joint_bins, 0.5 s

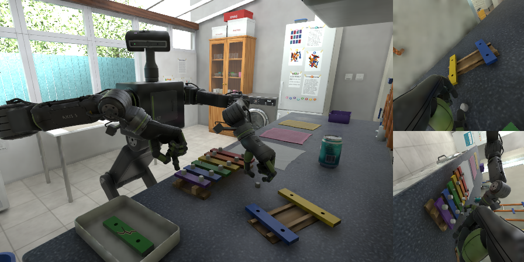R joints 83 85 -73 118 110 -53 -71, 442 -291 102, 57 -3 -82, 3 100 -1, 0, tips 21 44 81, 17 48 125, 6 44 74, -10 40 66, -22 38 60. L joints 86 3 -87 73 49 -71 65, 597 -88 23, 8 -2 -100, -98 18 -8, 14, tips 17 -26 106, 17 -68 108, 6 -43 74, -10 -40 66, -21 -39 59. Torso joints 367. Base. Camera 813 -671 352, -60 75 -28, 79 62 0

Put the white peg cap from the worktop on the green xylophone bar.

128 128 128 128 128 127 128 0 128 128 128 128 128 128 128 128 128 128 128 128 128 128 128 123 127 118 124 125 137 132 38 128 128 128 128 128 128 128 128 128 128 128 128 128 128 128 127 128 128 128
